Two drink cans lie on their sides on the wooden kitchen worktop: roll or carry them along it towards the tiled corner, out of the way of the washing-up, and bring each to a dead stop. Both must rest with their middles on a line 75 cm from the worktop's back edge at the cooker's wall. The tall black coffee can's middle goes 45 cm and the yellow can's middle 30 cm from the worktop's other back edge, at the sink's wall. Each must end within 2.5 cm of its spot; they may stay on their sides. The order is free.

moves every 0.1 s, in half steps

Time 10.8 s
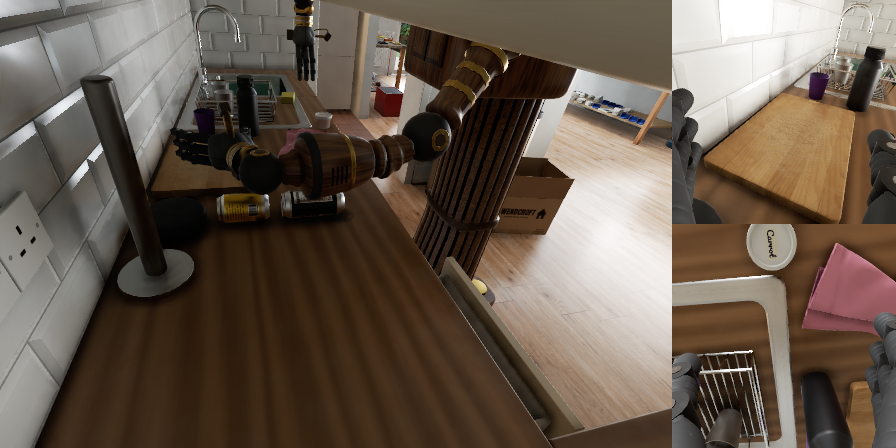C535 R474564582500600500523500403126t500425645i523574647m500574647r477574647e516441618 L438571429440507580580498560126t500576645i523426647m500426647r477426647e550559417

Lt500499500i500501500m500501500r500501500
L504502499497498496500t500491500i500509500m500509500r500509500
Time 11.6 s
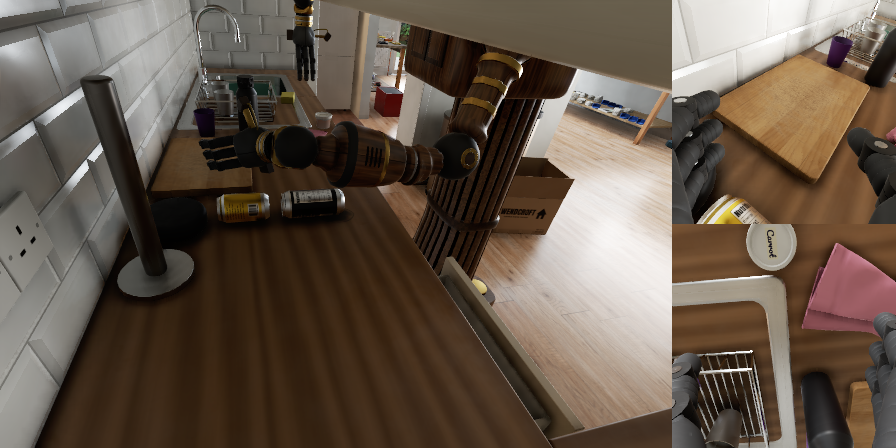C535 R474564582500600500523500403126t500425645i523574647m500574647r477574647e516441618 L448576428431532565566492575097t500559646i523445647m500445647r477445647e567569417

L552516505486474478500t500501500i500502500m500502500r500502500
L552516505486472480500t500491501i500508500m500508500r500508500
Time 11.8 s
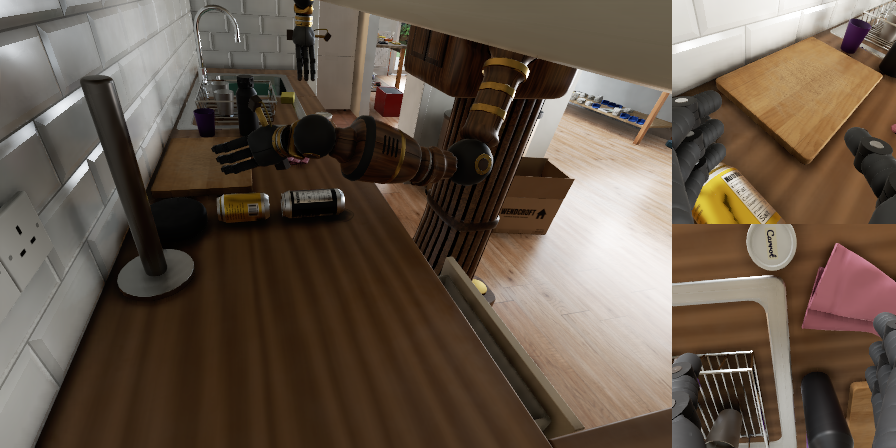C535 R474565582500600500523500403126t500425645i523574647m500574647r477574647e516441618 L454578429428541555557491582095t500558646i523446647m500446647r477446647e576572417

L552516505488472482500t500498499i500501500m500501500r500501500
L554518504489470484500t500491500i500504500m500504500r500504500
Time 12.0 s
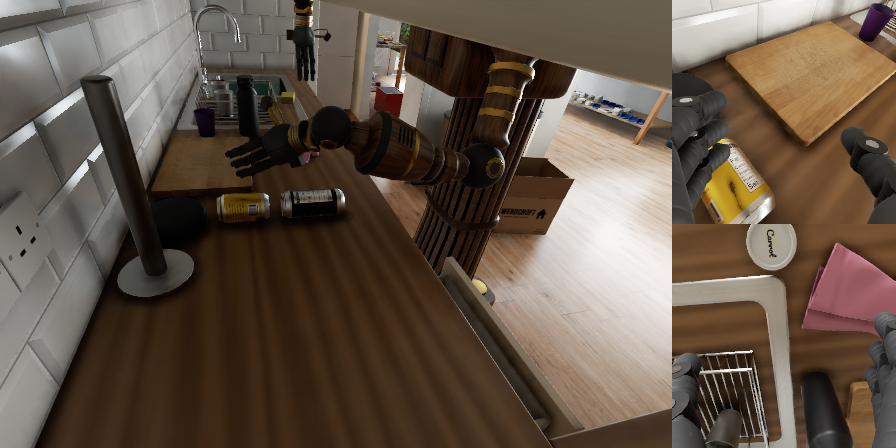C535 R474565582500600500523500403126t500425645i523574647m500574647r477574647e516441618 L460580429425549545547491588088t500554646i523449647m500449647r477449647e583574418

L554520504491468485500t500501499i500497500m500497500r500497500
L552520507492468487500
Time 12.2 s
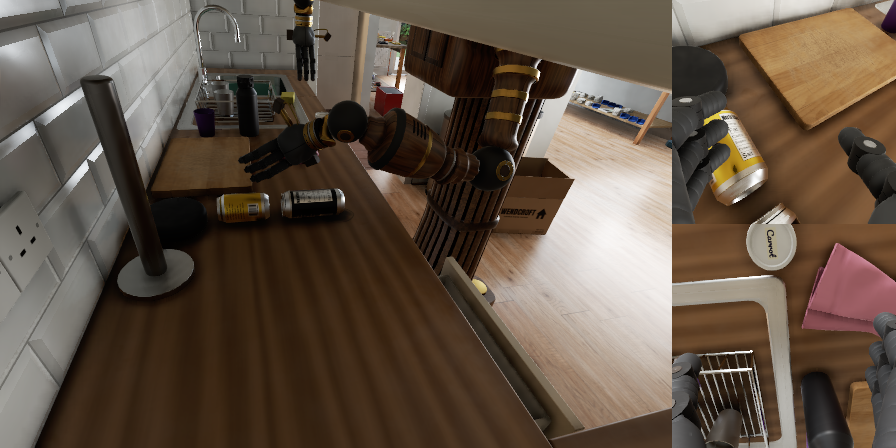C535 R474564582500600500523500403126t500425645i523574647m500574647r477574647e516441618 L466583429423554534535492593087t500553646i523448647m500448647r477448647e590576420

L552520505492466487500
L554520504494464489500
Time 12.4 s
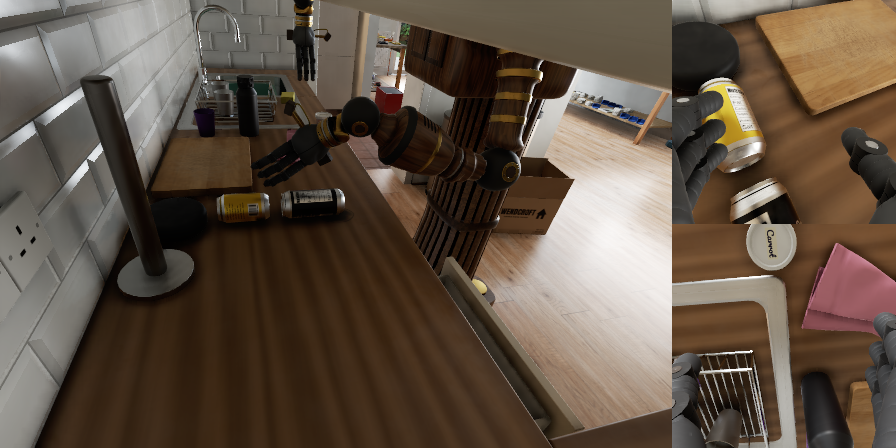C535 R474565582500600500523500403126t500425645i523574647m500574647r477574647e516441618 L472585429422558522522494597091t500555645i523447647m500447647r477447647e596578425

L554522504494464491500
L554522504494466491500
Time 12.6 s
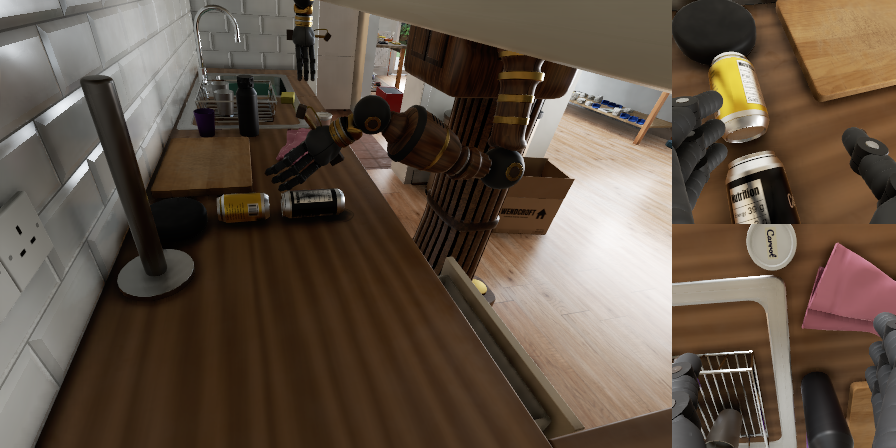C535 R474565582500600500523500403126t500425645i523574647m500574647r477574647e516441618 L478587430421561510509495600091t500555645i523447647m500447647r477447647e602580431

L554522504495464493500
L551520503495466493500
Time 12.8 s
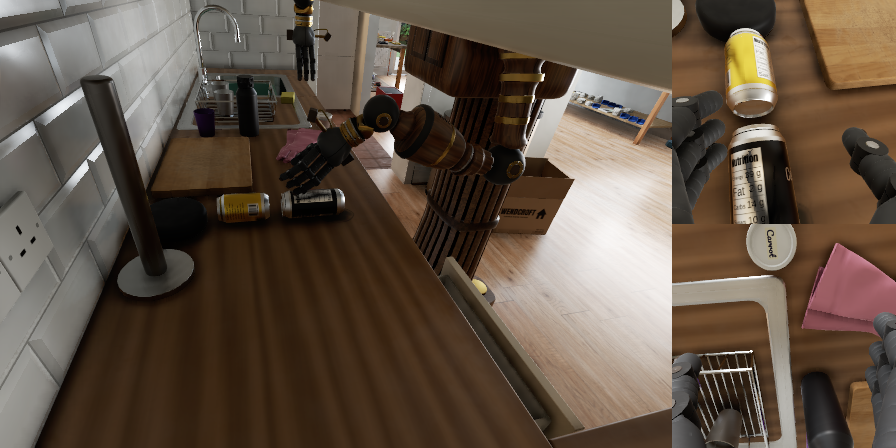C535 R474564582500600500523500403126t500425645i523574647m500574647r477574647e516441618 L484590430423563498495497600091t500555645i523447647m500447647r477447647e607582440

L547518501495468493500
L536514499497474494500
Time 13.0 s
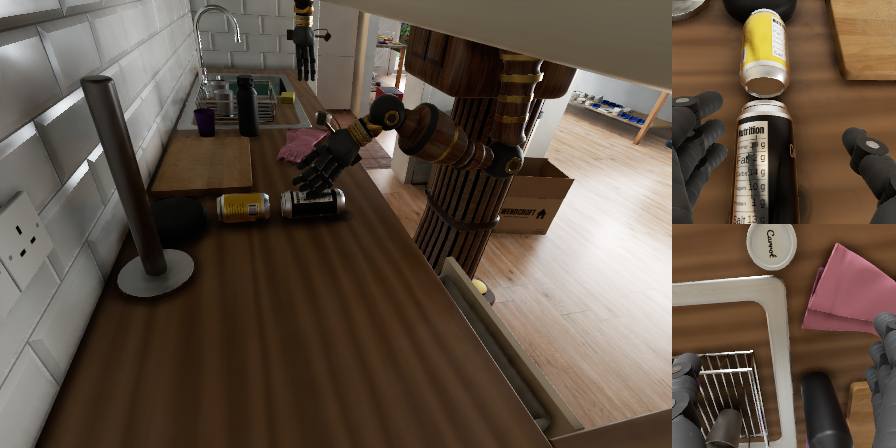C535 R474565582500600500523500403126t500425645i523574647m500574647r477574647e516441618 L488592430425565488483499599091t500555645i523447647m500447647r477447647e611582450

L524508500497484496500
L512504498498492498500
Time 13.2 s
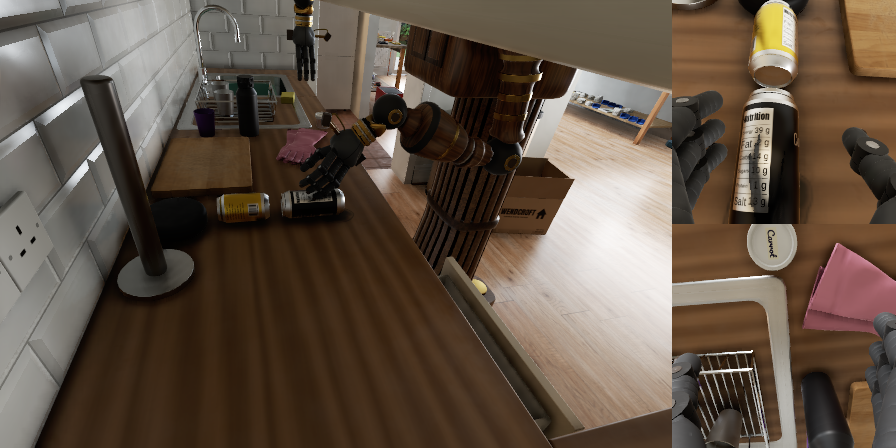C535 R474565582500600500523500403126t500425645i523574647m500574647r477574647e516441618 L491592429426566484479500598091t500555645i523447647m500447647r477447647e613582455

L506502499
hold
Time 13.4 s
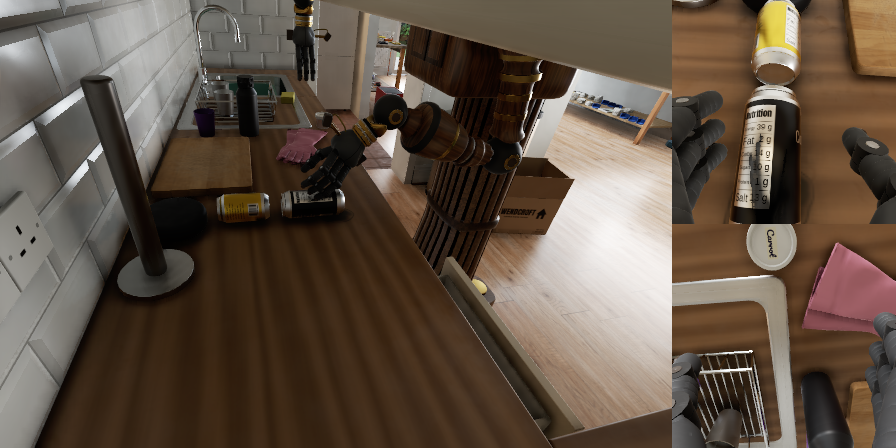C535 R474565582500600500523500403126t500425645i523574647m500574647r477574647e516441618 L491593429426566483478500598091t500555645i523447647m500447647r477447647e613582456

hold
L500502498t500498500
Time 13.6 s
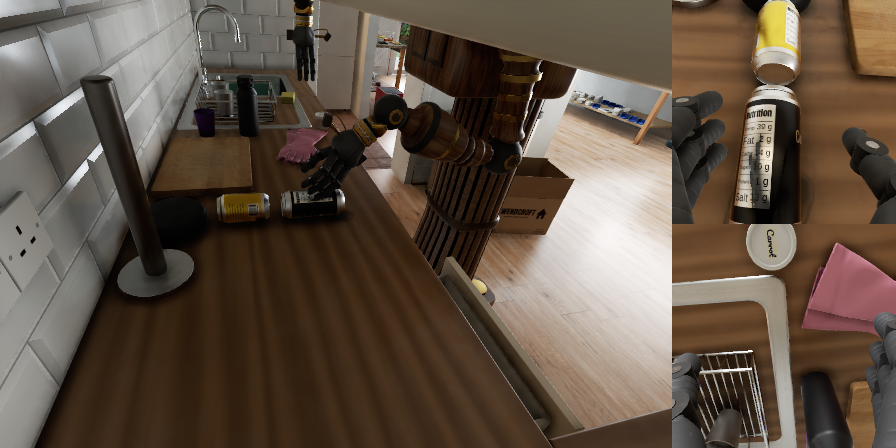C535 R474565582500600500523500403126t500425645i523574647m500574647r477574647e516441618 L491593429426566483478500598091t500555645i523447647m500447647r477447647e613582457

L502518491498500498500t500493500i500508500m500508500r500508500
L507534484496500499500t500494500i500509500m500509500r500509500
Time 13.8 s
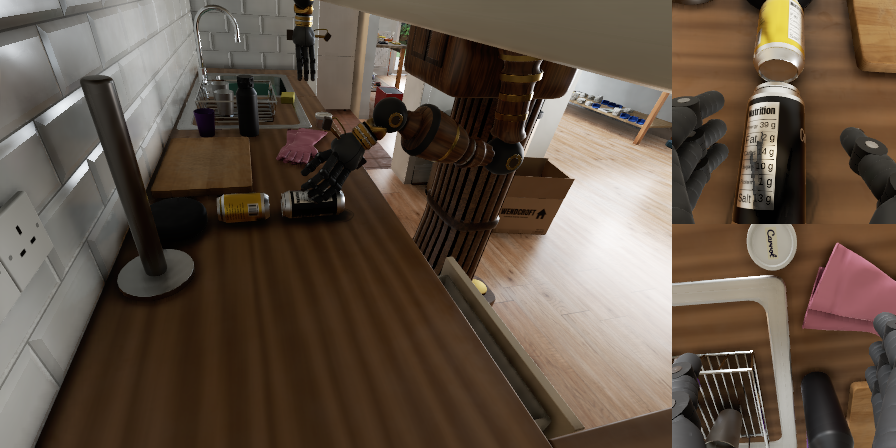C535 R474565582500600500523500403126t500425645i523574647m500574647r477574647e516441618 L491595428427566483478501598085t500552645i523450647m500450647r477450647e614582456

R502498500 L508548490498502498500t500496500i500504500m500504500r500504500
L508554499502502500500i500504500m500504500r500504500
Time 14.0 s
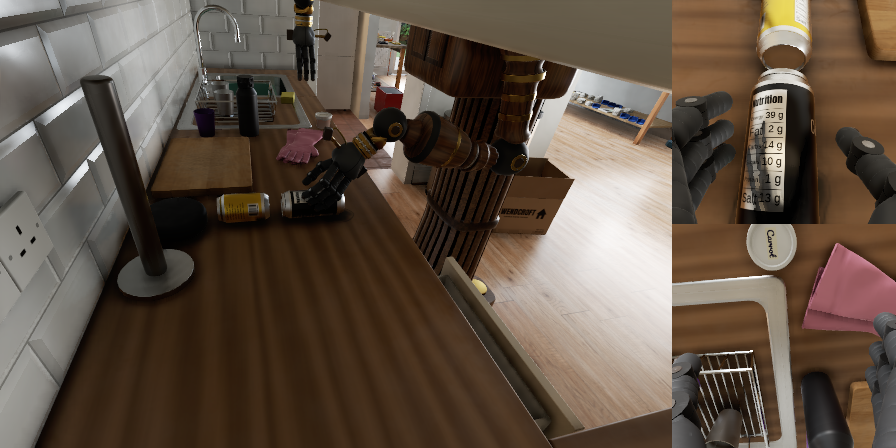C535 R474564582500600500523500403126t500425645i523574647m500574647r477574647e516441618 L492601427427566483479502598079t500550645i523453647m500453647r477453647e616581454

L507544503504500501500t500499500
L505526503t500498500
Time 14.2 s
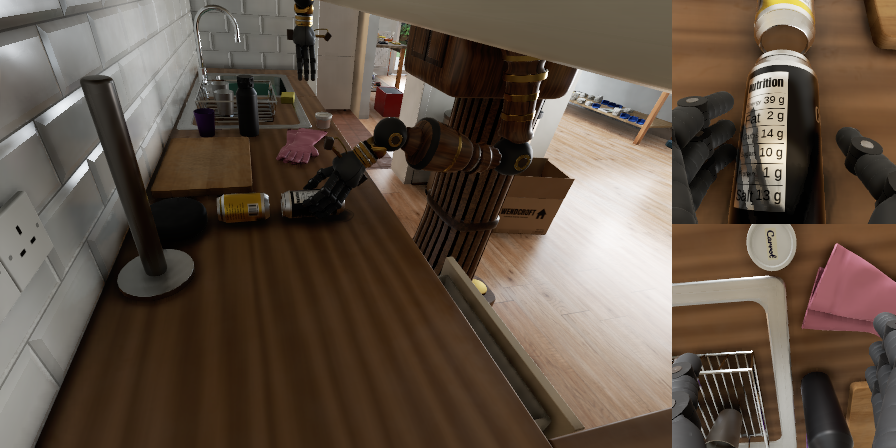C535 R474564582500600500523500403126t500425645i523574647m500574647r477574647e516441619 L493605427427566484479500598078t500550645i523455647m500455647r477455647e618581454

L502512502t500496500
Lt500498500
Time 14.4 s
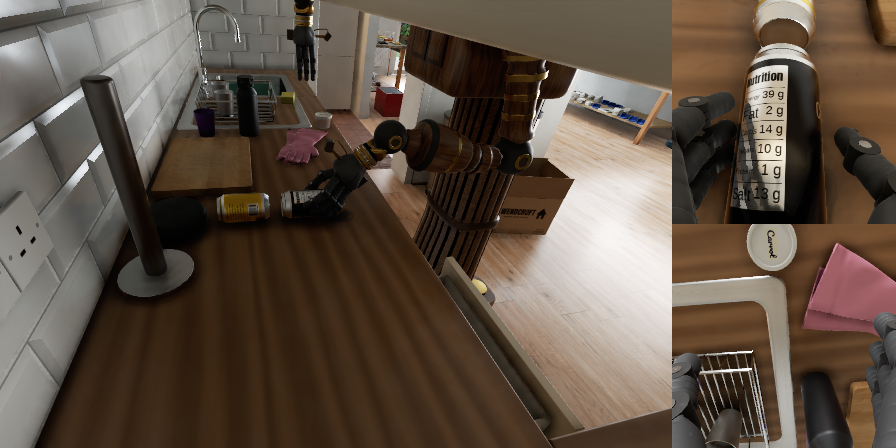C535 R474564582500600500523500403126t500425645i523574647m500574647r477574647e516441619 L493606428427566484479500598076t500548645i523455647m500455647r477455647e619581454

Lt500491500i500505500m500505500r500505500
Lt500494500
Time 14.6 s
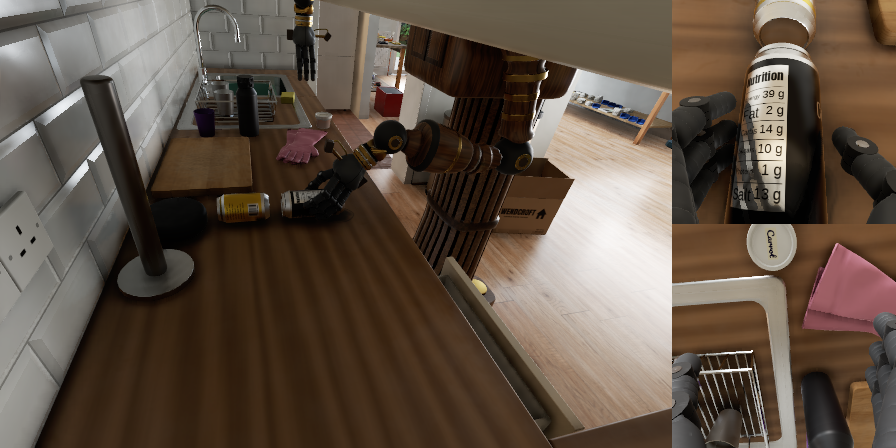C535 R474564582500600500523500403126t500425645i523574647m500574647r477574647e516441618 L493606428427566484479500598071t500546645i523457647m500457647r477457647e619581454

Lt500490500
Lt500496500i500505500m500499500r500505500
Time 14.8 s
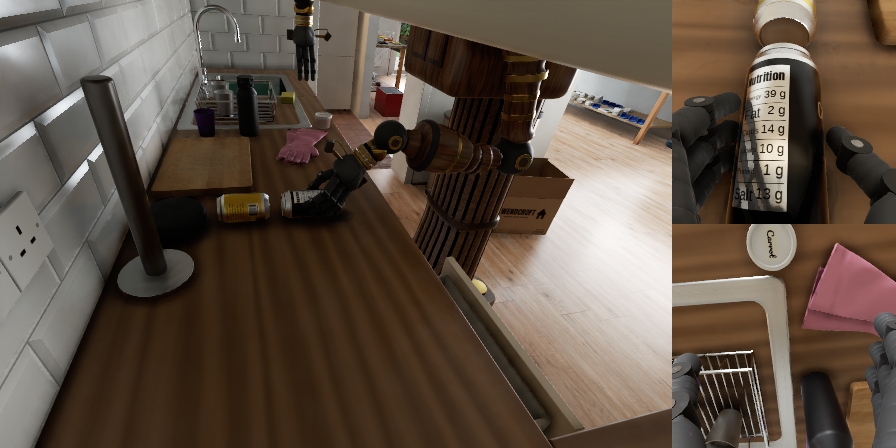C535 R474564582500600500523500403126t500425645i523574647m500574647r477574647e516441618 L493606427427566484479500598065t500541645i523460647m500458647r477460647e619581454

Lt500496500i500505500m500499500r500505500
Lt500497499i500502499m500503499r500502499
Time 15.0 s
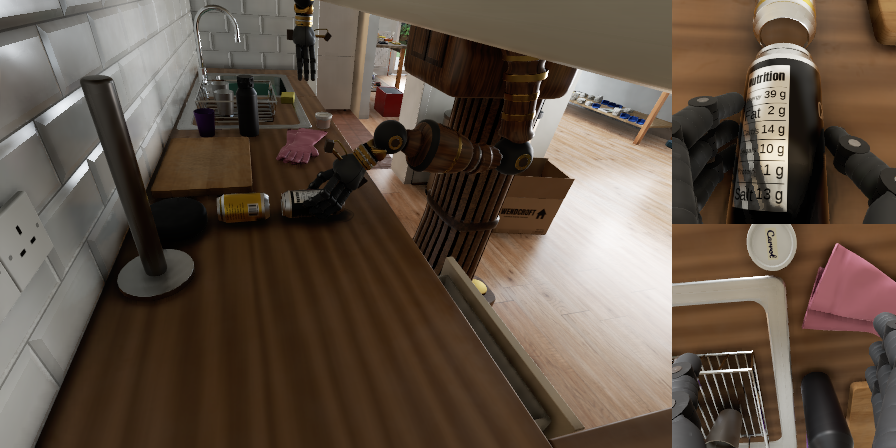C535 R474564582500600500523500403126t500425645i523574647m500574647r477574647e516441618 L493606428427566484479500598065t500540645i523463647m500458647r477462647e619581454

Lt500488498i500505499m500508499r500505499
Lt500480496i500508499m500512499r500509499
Lt500480496i500508499r500510499
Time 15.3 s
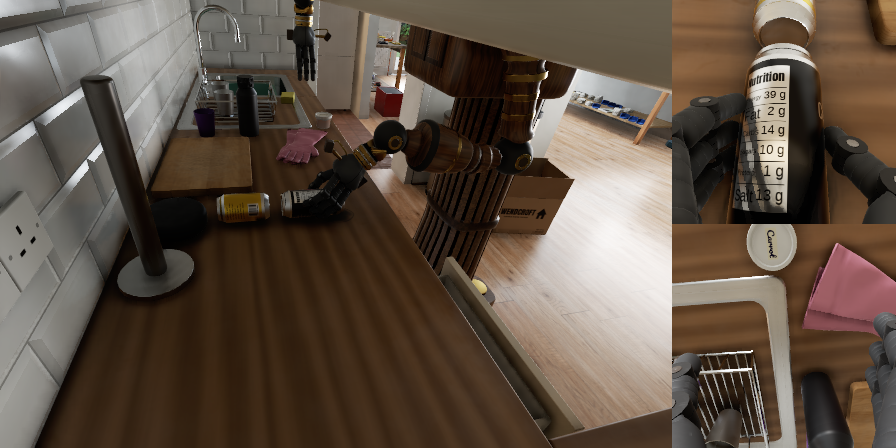C535 R474564582500600500523500403126t500425645i523574647m500574647r477574647e516441618 L493606428427566484479500598061t500538645i523464646m500459646r477462646e619581454

L502496498t500478495i500511498m500515498r500514498
L501480496m500516498r500515498
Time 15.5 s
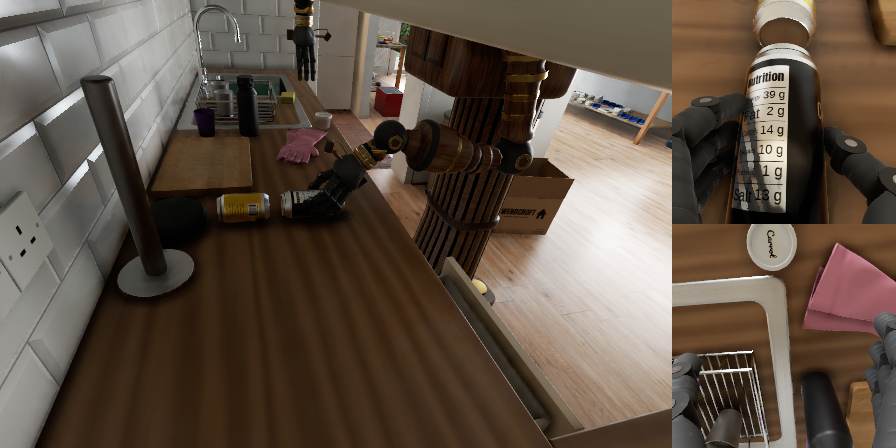C535 R474564582500600500523500403126t500425645i523574647m500574647r477574647e516441618 L493606427427566484479500598060t500537645i523465646m500460647r477462647e619581454

L502462491t500478495
L502454491r500514498
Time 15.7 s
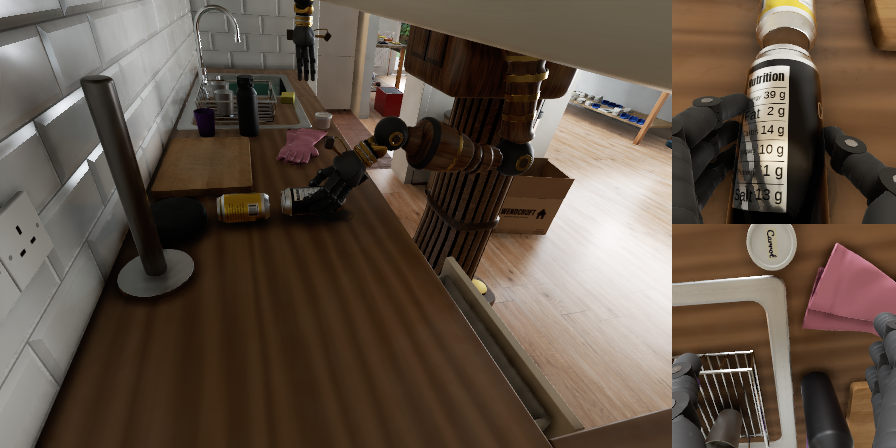C535 R474564582500600500523500403126t500425645i523574647m500574647r477574647e516441619 L493603426427566484479500598060t500537645i523466646m500460647r477463647e619581452

L505460493
L504474497
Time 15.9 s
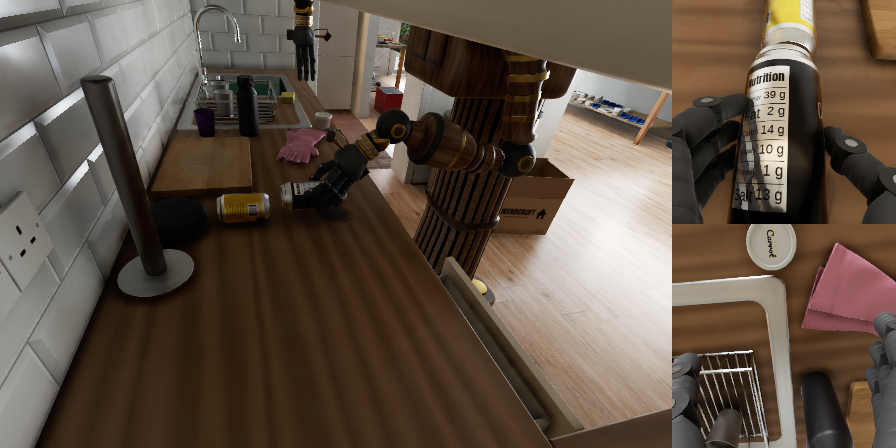C535 R474564582500600500523500403126t500425645i523574647m500574647r477574647e516441618 L494599426427566484479500598060t500537645i523466646m500460647r477463647e618581449

hold
hold
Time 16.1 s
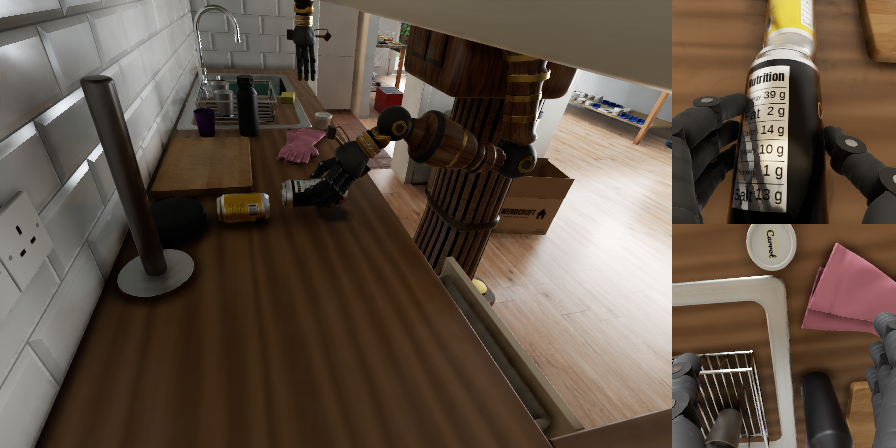C535 R474564582500600500523500403126t500425645i523574647m500574647r477574647e516441618 L494598426427566484479500598060t500537645i523466646m500460647r477463647e618581449

hold
L507494480500494500500
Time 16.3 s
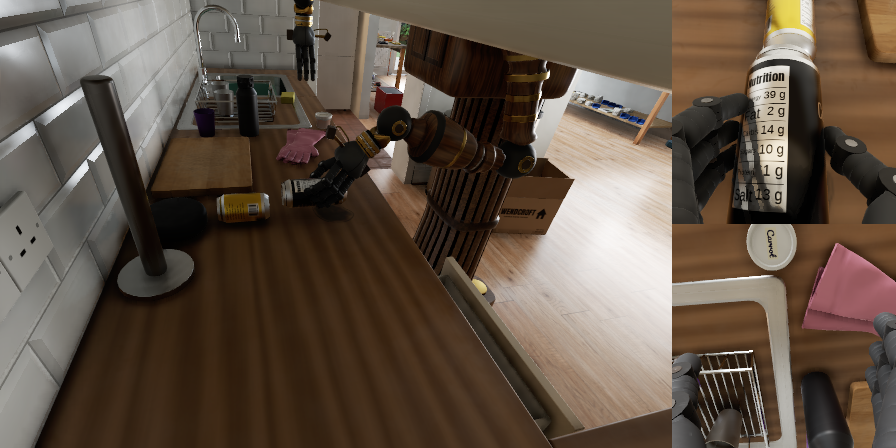C535 R474564582500600500523500403126t500425645i523574647m500574647r477574647e516441618 L494598425427566484478500598060t500537645i523466646m500460647r477463647e618581449

L515490459500488500500
L524490434498480500500
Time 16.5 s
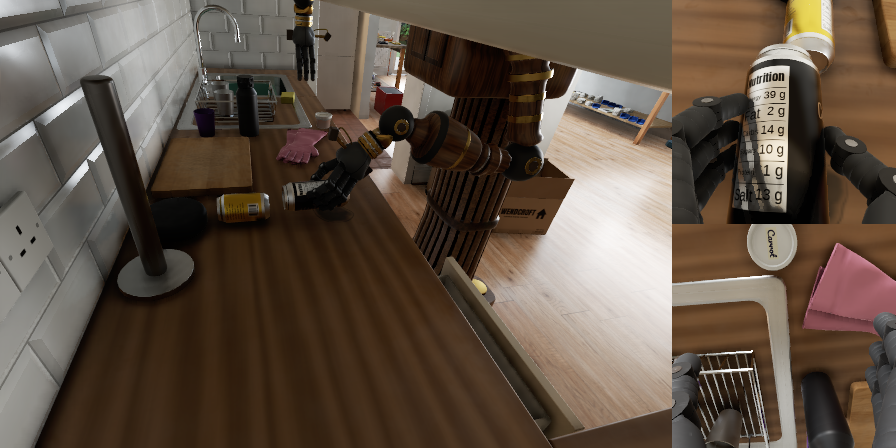C535 R474564582500600500523500403126t500425645i523574647m500574647r477574647e516441619 L495597419428566479473500596060t500537645i523466646m500460647r477463647e620580443

L531492415496474499500
L533496404496470499500
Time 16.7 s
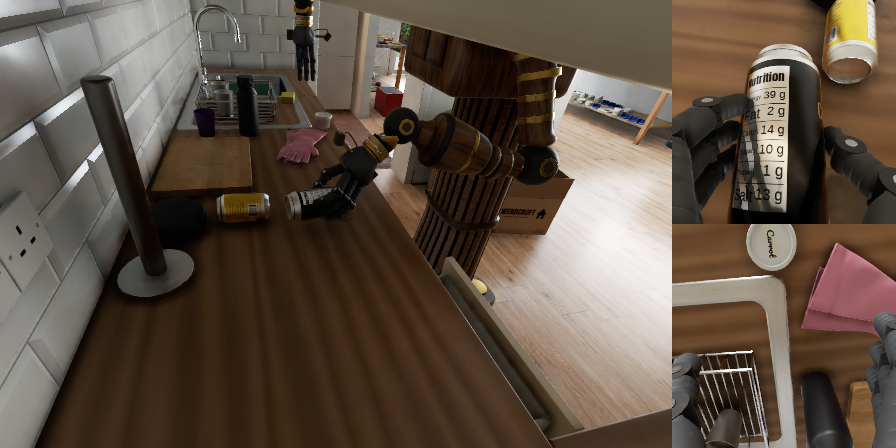C535 R474564582500600500523500403126t500425645i523574647m500574647r477574647e516441619 L499596409431566471463502593060t500537645i523466646m500460647r477463647e622577433

L533498402496470499500
L533498402496470499500
